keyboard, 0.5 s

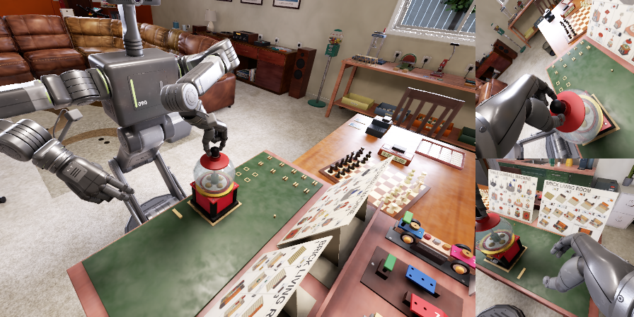R -284 438 433, 34 84 42, 78 0 -62, 49, tips 15 15 125, 24 79 126, 6 79 126, -10 40 66, -22 39 59. L -47 412 599, 0 100 0, -71 0 -71, 20, tips 15 -22 124, 15 -71 126, 6 -43 74, -10 -40 66, -22 -39 59. Base. Camera 680, 4 59 80, 100 -7 0

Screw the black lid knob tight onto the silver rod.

L> r1 q9
